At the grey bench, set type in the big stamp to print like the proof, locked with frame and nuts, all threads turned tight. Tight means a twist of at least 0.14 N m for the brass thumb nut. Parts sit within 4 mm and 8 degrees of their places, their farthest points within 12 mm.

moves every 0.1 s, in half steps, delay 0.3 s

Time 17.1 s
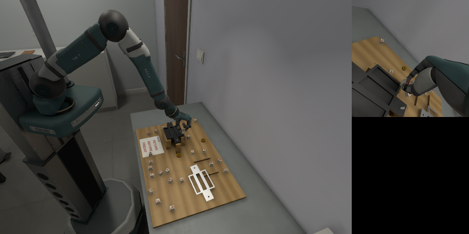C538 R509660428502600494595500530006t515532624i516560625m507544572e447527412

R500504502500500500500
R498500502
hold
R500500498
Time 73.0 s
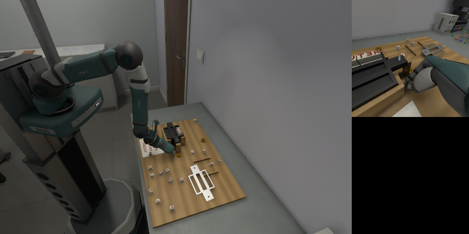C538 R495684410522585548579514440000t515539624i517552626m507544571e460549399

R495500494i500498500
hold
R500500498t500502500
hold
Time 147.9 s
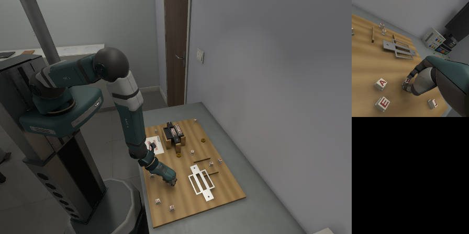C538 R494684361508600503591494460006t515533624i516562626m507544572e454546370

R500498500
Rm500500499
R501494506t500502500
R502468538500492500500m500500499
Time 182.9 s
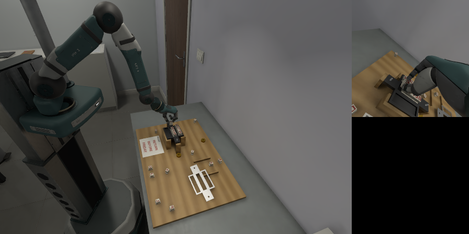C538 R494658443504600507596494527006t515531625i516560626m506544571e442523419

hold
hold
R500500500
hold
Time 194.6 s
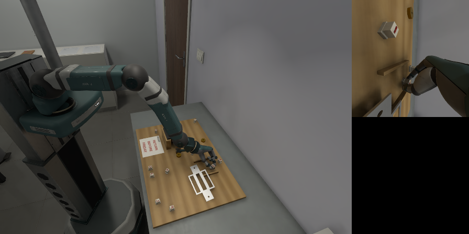C538 R549685386544573448576500564008t515530625i515563626m507543572e463567394

hold
R502498498504504504500
R506494495528524517500
R509490493551546531500
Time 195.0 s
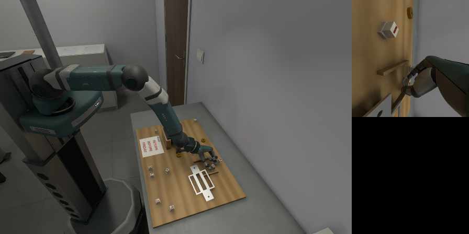C538 R549685386544573448576500564014t515526625i515568626m507543574e463567394

R511486491561560532500
R509488491561568526500
R505490491560574516500
R503494490559578507500
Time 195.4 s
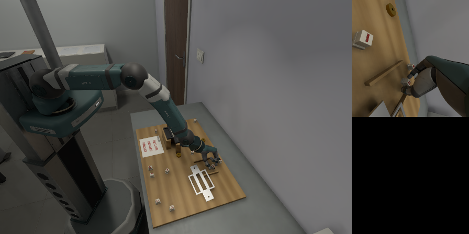C538 R550684385516592465592499540014t515526625i515568626m507543574e463565392

R499496488558578497500
R497500488555578491500
R493502491556574481500
R491506493556572473500
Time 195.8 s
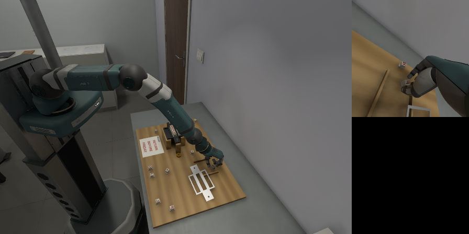C538 R550683384501600499600499492014t515526625i515568626m507543574e463565389

R489508493557566463500
R489508493554558457500
R491506495535534469500
R496502498513512487500
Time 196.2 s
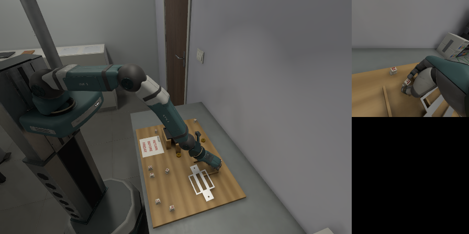C538 R550684384531588537578499437014t515526625i515568626m507543574e463565386

hold
R500500500500500500500
hold
R502500498
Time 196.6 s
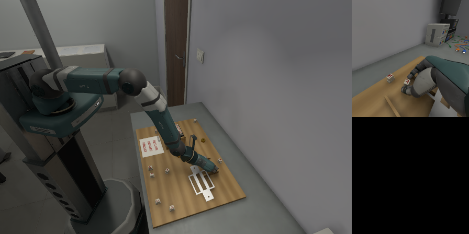C538 R549684384548576543567500426014t515526625i515568626m507543574e463568386

R504500498t500507500i500493500
hold
Ri500493500
Rt500506500i500494500
Rt501502499i501496499
Rm500500499
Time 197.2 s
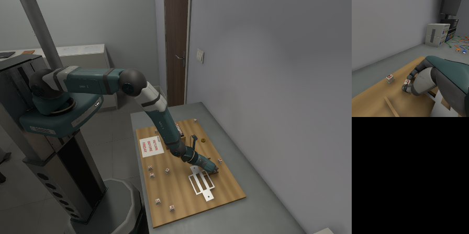C538 R550684383548576543567500426006t515532625i515562626m507543574e463568386

R500500500498498502500t500502499m500500498
R502498500483486514500i500498499
R506498499468470527500
R506498501461460530500
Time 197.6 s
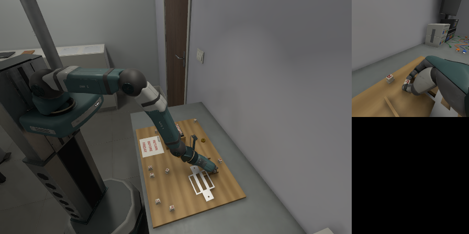C538 R550684383548577543567500426006t515532625i516560626m507543573e463568386

R506496501458456526500
R504498504460452520500
R504498504459452516500
R502500504459450512500
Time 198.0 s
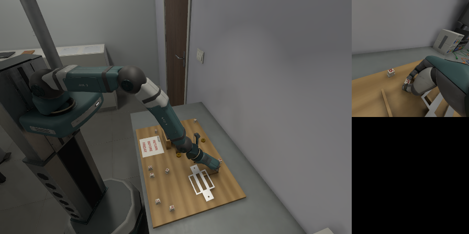C538 R550684383522593530585497447005t515532625i516561626m507543572e463565386

R502500504459450508500t500502500
R500502504460450502500t500501500i500499500
R498500504462454500500t500499500i500501500
R498498502480476500500t500497500i500503500
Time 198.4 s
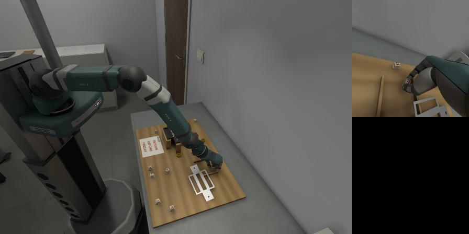C538 R550684383506600505598495482005t515532625i515561626m507543572e463565388

R500494500500498500500t500504499i500497499m499500502
R500496500506506499500m499500501
R494494505m499500500
R464470527500498500500
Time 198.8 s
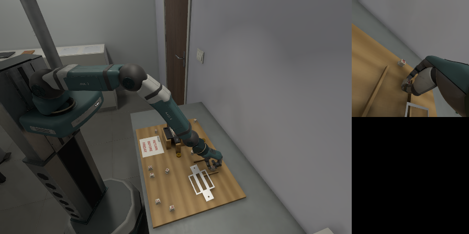C538 R550684383507599491600493502007t515530625i516562625m507543572e463564388

R430442551500492500500m500500498
R410430565500490500500
R402434569500488502500
R400440572500488502500
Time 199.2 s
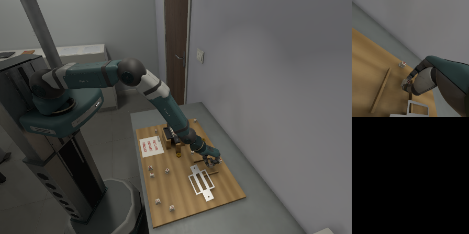C538 R543678388508599492600493503005t515532625i515561625m506543572e461554391

R400440574502488502500
R400440574502486502500
R400444574500484502500
R399458576500482502500
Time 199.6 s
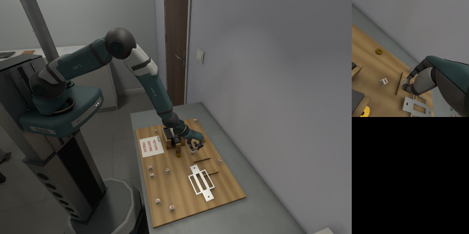C538 R522664403508599493599493512005t515532625i515561625m506543571e453534398

R399478576500482502500
R412510567500484502500
R433536553500486502500
R463538532
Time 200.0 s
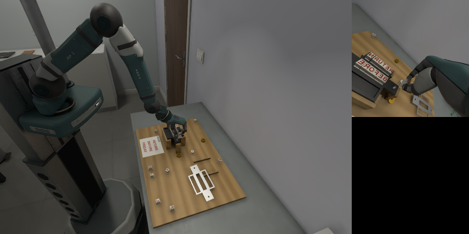C538 R501656418509599494597493524005t515532625i515561625m506543571e443521406

R485524513
R496510504502500500500
hold
R500500502500500500500
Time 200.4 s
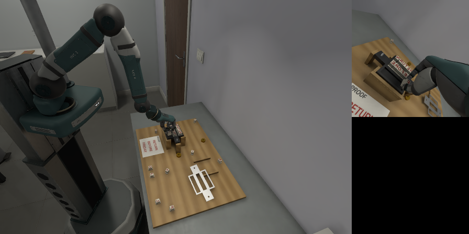C538 R492662424509600495595493530005t515532625i515561625m506543571e445524411

hold
R500500498
R501504494500502502500
R503508490
R503514492500502502500
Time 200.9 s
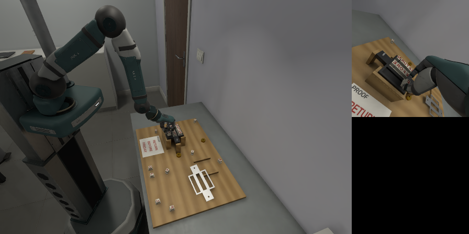C538 R492662425509600495595493530005t515532625i515561625m506543571e445525411

R502516496
hold
hold
hold
